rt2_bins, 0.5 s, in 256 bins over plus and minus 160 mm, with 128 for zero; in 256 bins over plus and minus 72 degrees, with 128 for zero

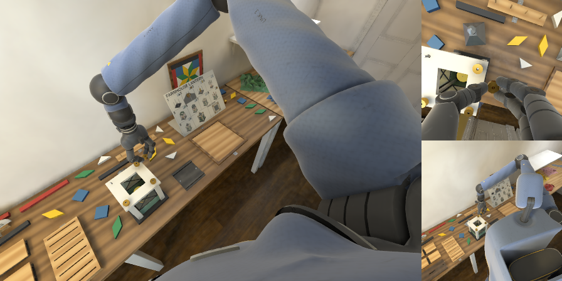R 665 58 242, 0 -1 -100, 55 -83 1, 12, tips 0 -18 176, 15 18 179, -15 15 178. Base. Camera 129 -34 901, 58 -26 -77, -40 -91 0

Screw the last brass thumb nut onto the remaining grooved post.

0 99 231 126 128 128 189 255 128 128 128 128 128 128 128 128 128 128 128 128
